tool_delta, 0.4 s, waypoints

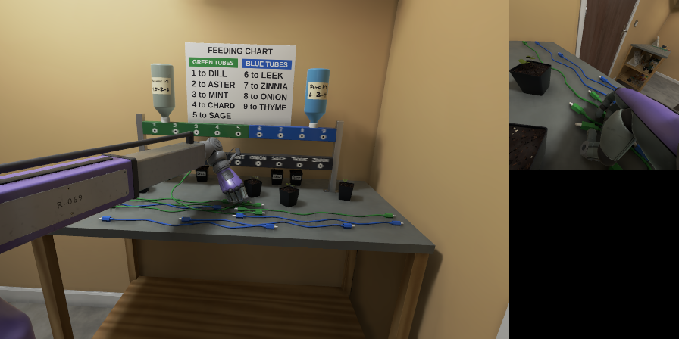R -25 386 896, 37 92 14, 37 0 -93, 9, tips 18 28 104, 18 68 105, 6 36 87, -8 32 78, -18 32 70. Base. Camera 402, 1 28 96, 100 -3 0

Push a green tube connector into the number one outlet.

R498500517498500504499t500500500i500500500m500500500r500500500l500501500 B500500500
